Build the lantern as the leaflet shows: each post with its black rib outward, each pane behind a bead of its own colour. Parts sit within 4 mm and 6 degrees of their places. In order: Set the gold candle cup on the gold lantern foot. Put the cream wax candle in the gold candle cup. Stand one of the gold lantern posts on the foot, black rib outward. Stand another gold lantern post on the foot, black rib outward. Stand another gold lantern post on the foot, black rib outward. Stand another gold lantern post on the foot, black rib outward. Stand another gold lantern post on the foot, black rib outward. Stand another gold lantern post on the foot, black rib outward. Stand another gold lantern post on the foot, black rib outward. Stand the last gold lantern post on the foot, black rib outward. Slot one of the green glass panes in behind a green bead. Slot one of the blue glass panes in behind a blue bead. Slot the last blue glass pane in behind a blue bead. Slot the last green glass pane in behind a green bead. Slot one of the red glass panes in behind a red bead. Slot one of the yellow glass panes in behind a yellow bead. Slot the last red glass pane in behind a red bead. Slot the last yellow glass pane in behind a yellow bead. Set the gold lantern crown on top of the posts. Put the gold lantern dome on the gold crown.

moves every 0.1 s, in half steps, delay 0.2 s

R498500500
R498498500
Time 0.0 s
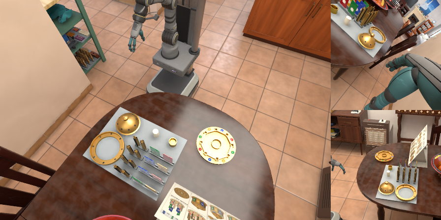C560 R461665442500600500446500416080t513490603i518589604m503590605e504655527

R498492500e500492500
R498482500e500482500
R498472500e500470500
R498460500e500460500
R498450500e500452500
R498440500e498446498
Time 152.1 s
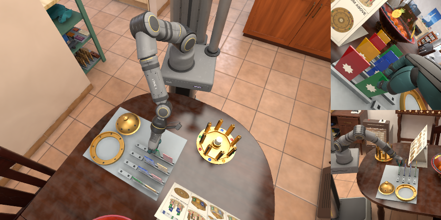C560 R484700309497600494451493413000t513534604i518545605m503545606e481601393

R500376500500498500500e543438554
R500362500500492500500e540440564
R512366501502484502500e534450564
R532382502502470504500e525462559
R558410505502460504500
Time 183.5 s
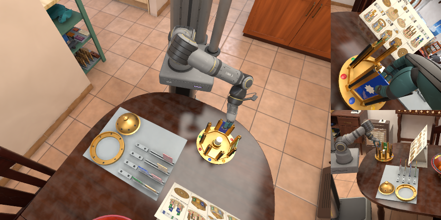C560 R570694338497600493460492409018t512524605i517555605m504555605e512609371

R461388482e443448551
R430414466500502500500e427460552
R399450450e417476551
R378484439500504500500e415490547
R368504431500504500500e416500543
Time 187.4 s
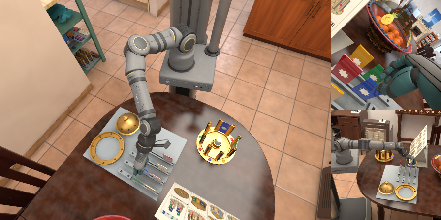C560 R472697287497600494452493413005t513533603i517549604m504553604e469625387

R500530500i500503501
hold
R500506500
hold
hold
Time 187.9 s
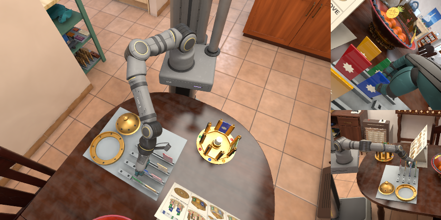C560 R472703287496600494451493413012t513527605i518552605m504552605e470627385

hold
Rt500503500i500497500m500497500
Rt500506500i500495500m500495500
Ri500495500m500495500
Rt500505500i500494500m500495500
Rt500505500i500494500m500495500
Rt500503500m500498500
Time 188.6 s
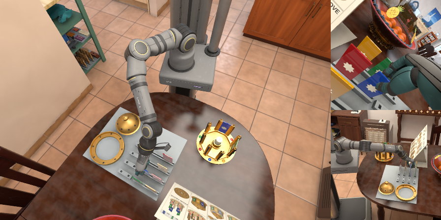C560 R472703288496600494451493413004t513531605i518548606m504548606e469627385

Rt500505498i500497498m500499499
Rt501508496i500497497m500499498
R500498500
R500486500t501509497i499494498m500495498
R500470500t500508498m500495499
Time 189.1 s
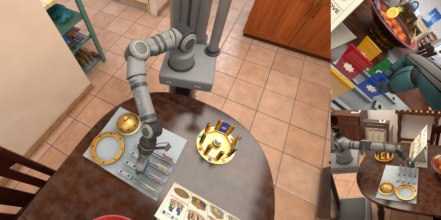C560 R472703288496600494451493413000t513534604i518545605m503546605e469627385

R498452500e497480514
R498434500e499472516
R500408500e499464520
R498386500
R502368500
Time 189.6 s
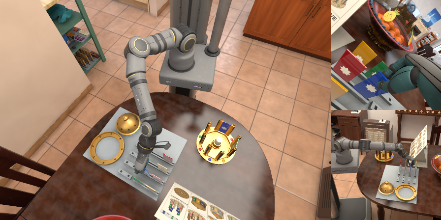C560 R472696288496600494451493413000t513533605i517545605m503545606e469623387

R504360502
R526362507502498502500e519444519
R553372511e525446515
R587400519502500506500e533448508
R614430524504500506500
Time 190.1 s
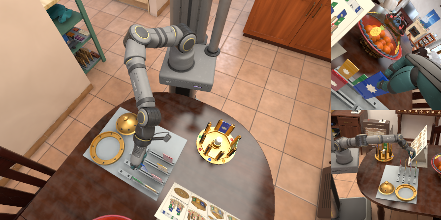C560 R473671288496600494451493413000t513533605i517545606m503545606e472612391

R634460528504500508500
R644478530504500508500
R646488532504500508500e553470477
R646492532504500508500e554478471
R646494532504500506500e556484467
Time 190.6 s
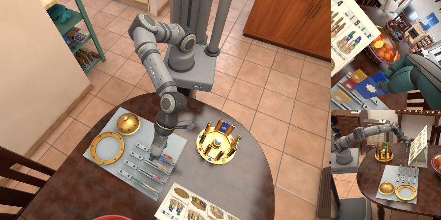C560 R496659293491600496452492413000t513533605i517545606m503545606e481603390

R646496532504500506500e564488462
R648496532504500506500e570492460
R648496532504500508500e576496458
R646494532504500508500e582502455
R644496532504500506500e584508457
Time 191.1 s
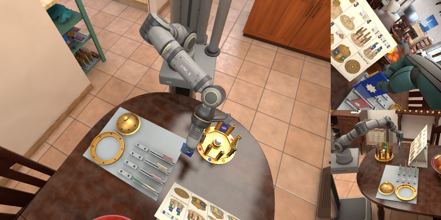C560 R524658299487599499452493413000t513533605i517545606m503545606e493601383

R634506530504500504500e582514459
R618520527e574520464
R587536519e556522469
R555544513e535522476
R526534507
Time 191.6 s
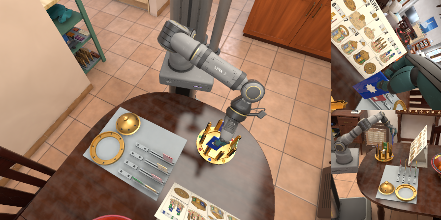C560 R551659304483599501452493412000t513533605i517545606m503545606e508603375

R508520504
hold
hold
hold
hold
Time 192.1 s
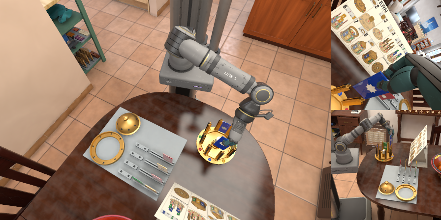C560 R556665305483599501452493412000t513533605i517545606m503545606e510605373

hold
hold
R496498500500500502500
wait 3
R498504500500498500500
R500510498500496502500
R500514498502494502500
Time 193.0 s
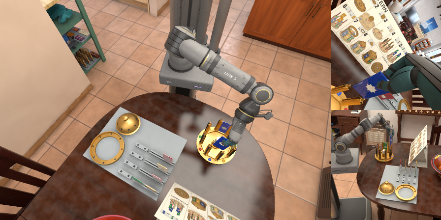C560 R555665305482598501452493412000t513533605i517545606m503545606e510605373

R500516498502492502500
R500516498504492502500
R498516498502492502500
R500510498502494502500
hold
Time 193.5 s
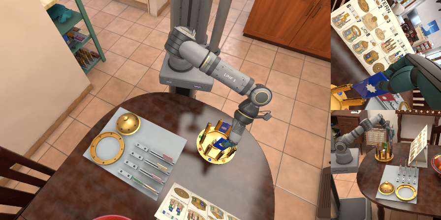C560 R556668305481598502456493410000t513533605i517545606m503545606e510606373

hold
R498500500
hold
hold
R498502502
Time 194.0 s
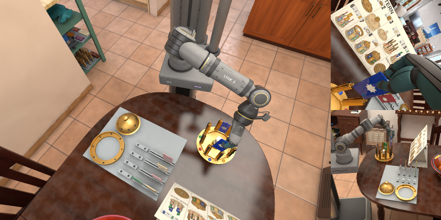C560 R556669305480598502458494409000t513533605i517545606m503545606e510607373

R498506502
R500508502
R502508500
R504504498t500509497i500495499
R504502498
R502504498
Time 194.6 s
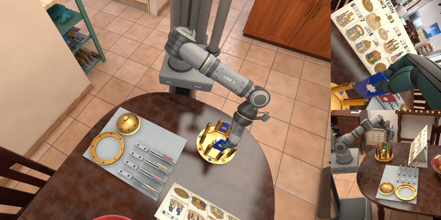C560 R556670305480598502458494409000t513533605i517545606m503545606e511607372

R500506498
R498510500
R496512500
R496510502
hold
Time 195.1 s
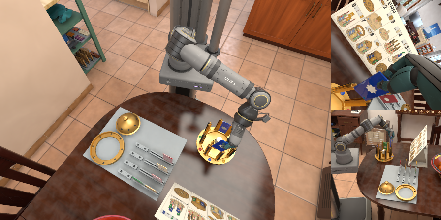C560 R557671305480598502458494409000t513534605i517545606m503545606e511608372

R498502500
hold
hold
hold
hold
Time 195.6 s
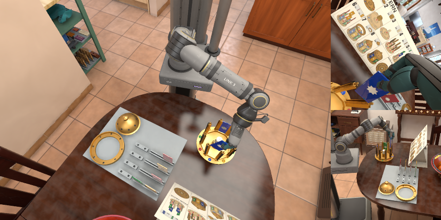C560 R556673305480598502458494409000t513534605i517545606m503545606e511608371

hold
hold
R498490500
R498480500
R498472500
R498470500
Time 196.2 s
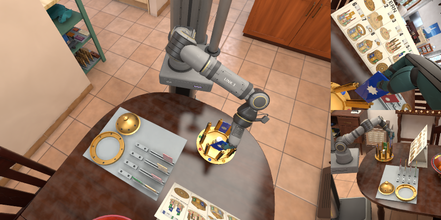C560 R556672305480598502458494409000t513534605i517545606m503545606e511608372

R498476500e498498502
hold
hold
hold
hold
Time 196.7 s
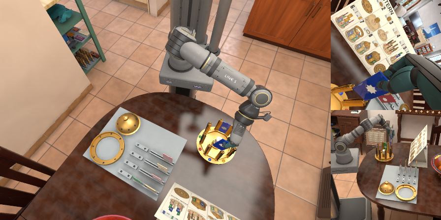C560 R557668305480598502458494409000t513534605i517545606m503545606e511607372

hold
hold
R496500502498500498500
R494502502496500498500
R492504504494500496500
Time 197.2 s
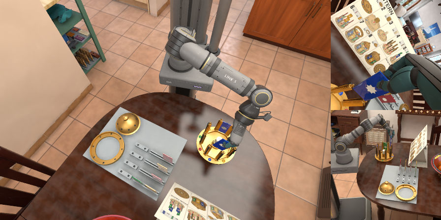C560 R556668305480598502458494409000t513534605i517545606m503545606e511607372

R492504504494500496500
hold
R496500502496500498500
hold
hold
